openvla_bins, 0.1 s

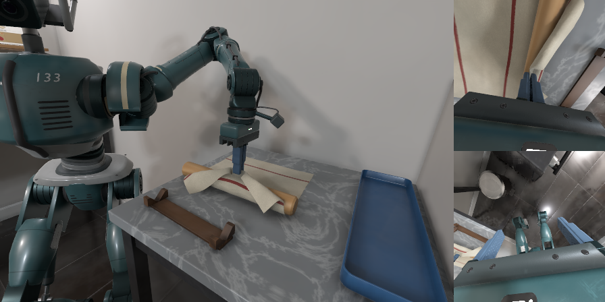R -444 -73 179, -3 94 33, -98 4 -20, 110. L 29 44 554, -4 94 33, -56 26 -79, 2. Base. Camera 294, 3 -94 -33

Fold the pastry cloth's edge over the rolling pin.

128 128 128 128 128 128 255 133 128 136 128 128 128 0 128 128 128
